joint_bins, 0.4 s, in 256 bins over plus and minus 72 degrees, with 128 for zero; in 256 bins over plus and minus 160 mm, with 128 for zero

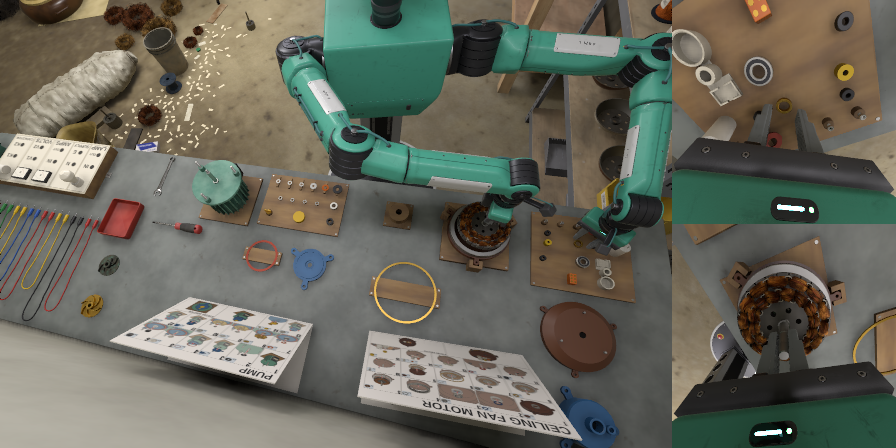R joints 101 -21 -100 65 -74 82 15, 494 281 934, 0 0 -100, 93 -36 0, 12. L joints 103 77 -118 93 -88 74 -32, 529 571 824, 0 0 -100, -72 -69 0, 31. Torso joints 562. Base. Camera 864 -38 1810, -38 -11 -92, -2 99 -12

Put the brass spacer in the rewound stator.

127 128 128 128 127 128 128 0 128 128 128 128 128 128 128 72 128 128 128 128
